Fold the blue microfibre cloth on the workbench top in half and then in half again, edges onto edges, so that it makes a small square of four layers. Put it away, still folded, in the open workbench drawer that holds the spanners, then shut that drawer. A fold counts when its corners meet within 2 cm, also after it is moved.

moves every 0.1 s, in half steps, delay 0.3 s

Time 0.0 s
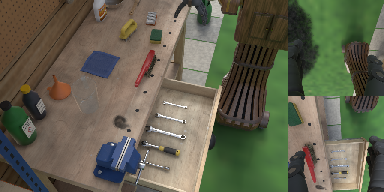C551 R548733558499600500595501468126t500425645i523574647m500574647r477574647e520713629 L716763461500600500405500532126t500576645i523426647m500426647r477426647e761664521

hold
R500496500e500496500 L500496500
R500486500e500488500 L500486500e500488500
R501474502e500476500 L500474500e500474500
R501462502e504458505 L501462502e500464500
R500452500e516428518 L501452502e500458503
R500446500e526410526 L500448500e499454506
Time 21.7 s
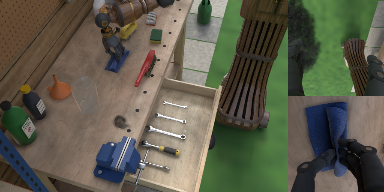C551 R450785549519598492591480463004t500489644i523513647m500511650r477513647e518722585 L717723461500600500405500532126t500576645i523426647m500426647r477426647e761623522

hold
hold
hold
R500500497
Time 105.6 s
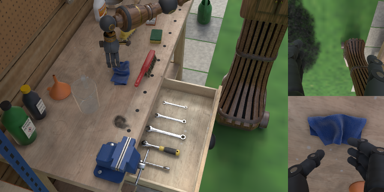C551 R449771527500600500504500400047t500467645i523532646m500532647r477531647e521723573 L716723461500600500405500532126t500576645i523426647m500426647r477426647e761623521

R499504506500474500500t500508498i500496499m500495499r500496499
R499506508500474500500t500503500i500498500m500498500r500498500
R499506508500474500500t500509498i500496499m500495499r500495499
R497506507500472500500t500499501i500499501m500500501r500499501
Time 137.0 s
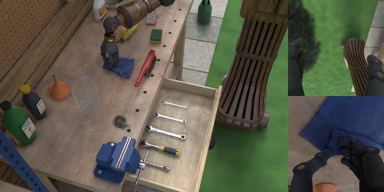C551 R439788538483597481575500433017t500482645i523516646m500517646r477517646e520729597 L716723460500600500405500532126t500576645i523426647m500426647r477426647e760623521

hold
hold
R507500513
R516500525502500499500i500501501
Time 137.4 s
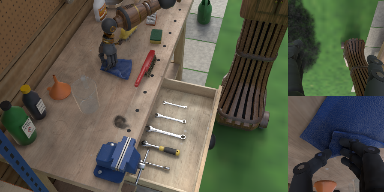C551 R436788536482596480575500433017t500482645i523516646m500517646r477517646e520729592 L716723461500600500405500532126t500576645i523426647m500426647r477426647e761623521

R521500536503500498500
R525500541502500496500
R526498543502500496500
R526498543502500496500
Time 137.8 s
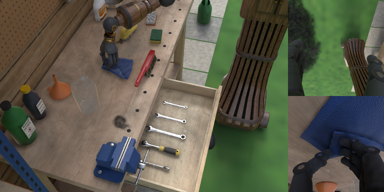C551 R438788538482596481574501433017t500482645i523517646m500517646r477517646e520729597 L716723460500600500405500532126t500576645i523426647m500426647r477426647e760623521

R523500535502500496500 L500500500
R514502527505500496500 L498500497
R506500515509500491500
R500498503515500487500i500499499
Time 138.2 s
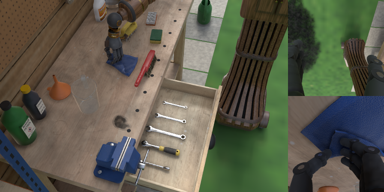C551 R445788547484597483575500433017t500482645i523517647m500517646r477517646e519723611 L716723461500600500405500532126t500576645i523426647m500426647r477426647e760623522

R498496494518500484500
R500496493518498484500
R503496493512498489500
R504498495
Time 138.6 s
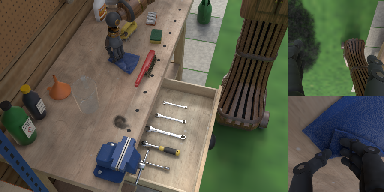C551 R446788550491599491574500433017t500482645i523517647m500517646r477517646e519723609 L716723461500600500405500532126t500576645i523426647m500426647r477426647e760623521

R503498500503500500500
hold
R500498503
L500500500
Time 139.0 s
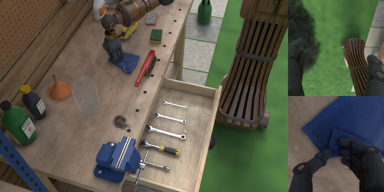C551 R446788549498600498575500434017t500482645i523516646m500517646r477517646e519727597 L716723460500600500405500532126t500576645i523426647m500426647r477426647e761623521

R499500496
L502500499
hold
R501498502
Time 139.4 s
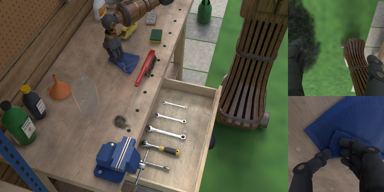C551 R446787550498600498575500434017t500482645i523516646m500517646r477517646e519727597 L716723461500600500405500532126t500576645i523426647m500426647r477426647e761623521

hold
R496500501502500499500
R492504499505500496500 L499500498
R490504490 L500500500
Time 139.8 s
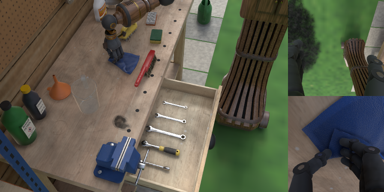C551 R446787550498600498575500434017t500482645i523516646m500517646r477517646e520727597 L716723461500600500405500532126t500576645i523426647m500426647r477426647e761623521

R488500484503500500500
R485496483 L501498502
R484498482501500502500 L499500498
R483500483502500503500
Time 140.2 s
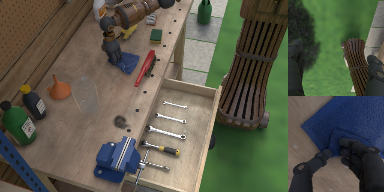C551 R444788548499600500575501434017t500482645i523516646m500517646r477517646e520727590 L716723461500600500405500532126t500576645i523426647m500426647r477426647e761623522

R484500482502500503500
R491498487
hold
hold
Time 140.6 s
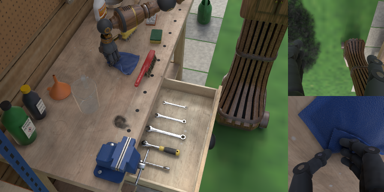C551 R440788544498600502575502434017t500482645i523516646m500517646r477517646e520724580 L716723460500600500405500532126t500576645i523426647m500426647r477426647e760623521

R501500504
R500500500
R501500494 L501500502
hold
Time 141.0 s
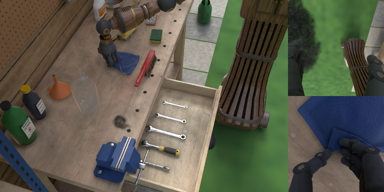C551 R440788544498600502575503433017t500482645i523516646m500517646r477517646e520722576 L716723460500600500405500532126t500576645i523426647m500426647r477426647e760623521

hold
R500498500
hold
R498498501 L501498502
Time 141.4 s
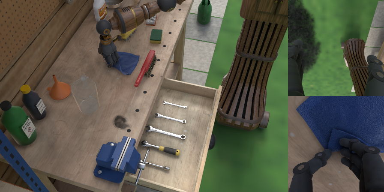C551 R440788543498600502575503434017t500482645i523516646m500517646r477517646e520722576 L716723461500600500405500532126t500576645i523426647m500426647r477426647e761623521

R494498495496500505500 L499498498
R489498488493500507500 L499500498
R486498488493500507500
R487496485491500509500
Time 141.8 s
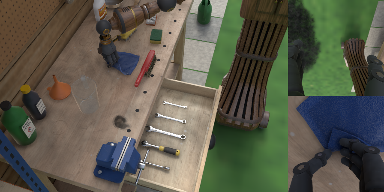C551 R439788543497600501575503434017t500482645i523516646m500517646r477517646e520721575 L716723461500600500405500532126t500576645i523426647m500426647r477426647e761623521

R489496485491500509500 L502498503
R487496489491502509500 L502498503
R485496489493502507500 L500500500
R485498486493500507500 L498500497
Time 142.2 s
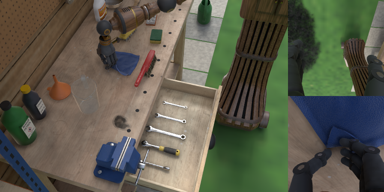C551 R437788539491600496575504434017t500482645i523516646m500517646r477517646e520723577 L716723461500600500405500532126t500576645i523426647m500426647r477426647e761623521

R485500483491500509500
R486500488491500509500
R488496487491500509500 L500498503
R488496487490500510500
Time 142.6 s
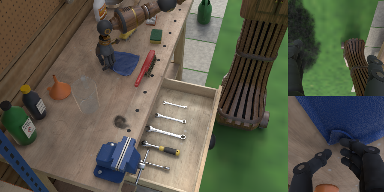C551 R433787536485598490574505433017t500482645i523516646m500517646r477517646e520723577 L716723461500600500405500532126t500576645i523426647m500426647r477426647e761623522

R489496485489500508500
R489490488490500507500
R489478488493500507500 L501500502
R493466490495500506500
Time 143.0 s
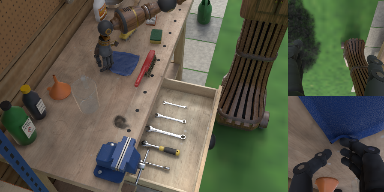C551 R430787533478596484574505433017t500482645i523516646m500517646r477517646e520725579 L716723461500600500405500532126t500576645i523426647m500426647r477426647e760623521

R503458490
R518458497502500496500
R539468509512500489500
R556476519518498484500 L501498502
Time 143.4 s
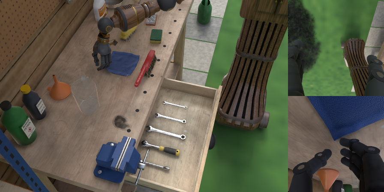C551 R428781531474594479573505432017t500482645i523516646m500517646r477517646e520725582 L716723461500600500405500532126t500576645i523426647m500426647r477426647e760623521

R565480525520498480500
R563482526520500480500
R555484525520502483500 L499500498
R546488519517500485500 L499500498
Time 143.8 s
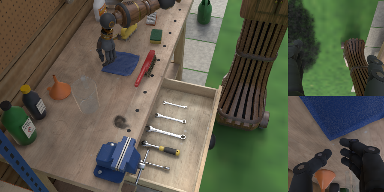C551 R438775533482598488574506433017t500482645i523516646m500517646r477517646e519726587 L716723461500600500405500532126t500576645i523426647m500426647r477426647e761623521

R535490514511500487500
R524494510509500491500
R512496506
hold
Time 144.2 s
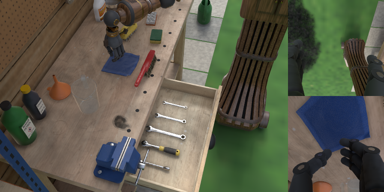C551 R448772537492600500575506434017t500482645i523516646m500517646r477517646e519726590 L716723460500600500405500532126t500576645i523426647m500426647r477426647e760623521

R500498500
hold
hold
hold
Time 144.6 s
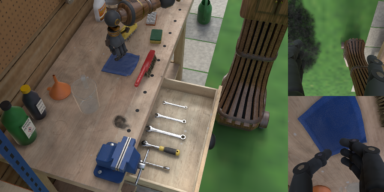C551 R452771538496600504575506434017t500482645i523516646m500517646r477517646e519727590 L716723461500600500405500532126t500576645i523426647m500426647r477426647e761623521

R503498500
R503498500
R500500500 L500500500
L499500498
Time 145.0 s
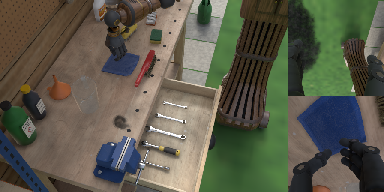C551 R452771538496600504575506434017t500482645i523516646m500517646r477517646e519727590 L716723460500600500405500532126t500576645i523426647m500426647r477426647e761623522

R498500501 L499500498
R501500502t500497500i500503500m500503500r500503500
R512504503500494500500t500489500i500511500m500511500r500511500
R524512502499486498500
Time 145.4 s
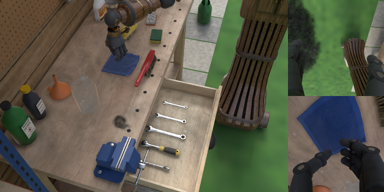C551 R452771538496600504575506434017t500482645i523516646m500517646r477517646e519727590 L716723461500600500405500532126t500576645i523426647m500426647r477426647e760623521

R534520503500480500500
R540526503500474500500
R544528503500472500500
R545526504499472498500
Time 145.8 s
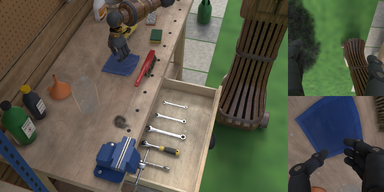C551 R454772538496600503578505437031t500475645i523524646m500524646r477524647e519727593 L716723461500600500405500532126t500576645i523426647m500426647r477426647e761623521

R545526504499474498500
R537524503499478498500
R527524500499484498500
R517524500500490500500
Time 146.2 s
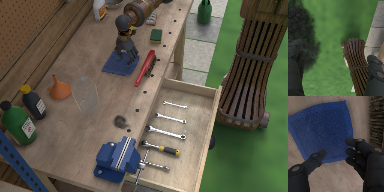C551 R465779538495600503590506457039t500471645i523527646m500528646r477528646e520728603 L716723461500600500405500532126t500576645i523426647m500426647r477426647e761623521

R512526499
R510530500500498500500
R507530500
R507530500
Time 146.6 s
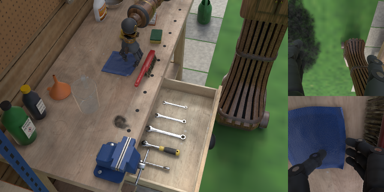C551 R470785538495600502594505467039t500471645i523527646m500528646r477528646e521728608 L716723461500600500405500532126t500576645i523426647m500426647r477426647e761623521

R503518500
R502506499
R502504496
hold
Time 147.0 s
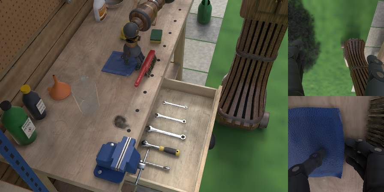C551 R472791539495600502594505467039t500471645i523527646m500527646r477527646e523732608 L716723461500600500405500532126t500576645i523426647m500426647r477426647e761623521

Ri500501501
Rt500503500i500499501m500499501r500499501
Rt500505500i500496501m500496501r500496501
L497500500
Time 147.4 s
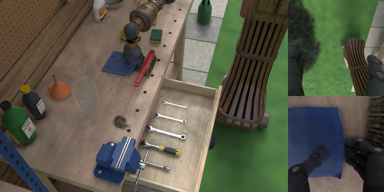C551 R472791538495600502594505468039t500471645i523527646m500527646r477527646e523733608 L716723461500600500405500532126t500576645i523426647m500426647r477426647e761623521

Rt500505500i500495500m500495500r500495500 L496500498
Rt500505500i500494500m500494500r500494500
Rt500505500i500494500m500494500r500494500
Rt500505500i500494500m500494500r500494500
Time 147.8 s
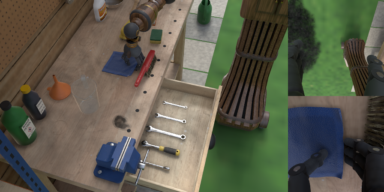C551 R472791538495600502594505468033t500474645i523524647m500525647r477524647e523732608 L716723461500600500405500532126t500576645i523426647m500426647r477426647e761623521

R498504501t500505500i500494500m500494500r500494500
Rt500505500i500494500m500494500r500494500
Rt500505500i500494500m500494500r500494500
R501504502t500505500i500494500m500494500r500494500 L500498503
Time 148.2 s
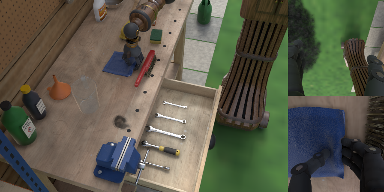C551 R472791538495600502594505467022t500479645i523518647m500518647r477518647e523732608 L716723461500600500405500532126t500576645i523426647m500426647r477426647e761623521

Rt500505500i500494500m500494500r500494500
R501504502t500505500i500494500m500494500r500494500 L500498500
R500504500t500505500i500494500m500494500r500494500 L498500497
R500504500t500506500i500494500m500493500r500494500
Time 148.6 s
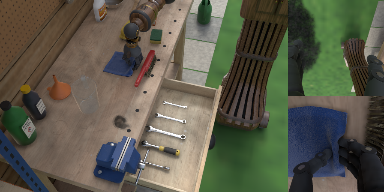C551 R472791538495600502594506468011t500483645i523512647m500512647r477512647e523732608 L717723461500600500405500532126t500576645i523426647m500426647r477426647e761623522

Rt500501499i500494499m500493499r500493499 L497500500
Rt500500499i500494499m500492498r500494499
Rt500506498i500498499m500494498r500497499
Rt500509498i500498499m500494498r500498499
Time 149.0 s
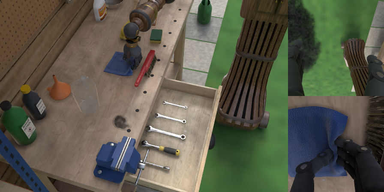C551 R472791538495600502594506467005t500486646i523505647m500508648r477505647e523732608 L716723461500600500405500532126t500576645i523426647m500426647r477426647e760623521

hold
R500506500m500494497
Rt500508497
hold
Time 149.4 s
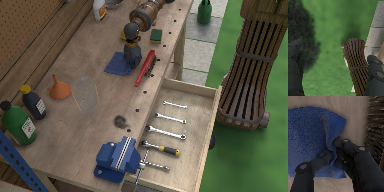C551 R472791538495600502594506467004t500486646i523502646m500507648r477501646e523732608 L716723461500600500405500532126t500576645i523426647m500426647r477426647e760623521

hold
L500498500
Ri500502500m500495499r500502500
R501506502
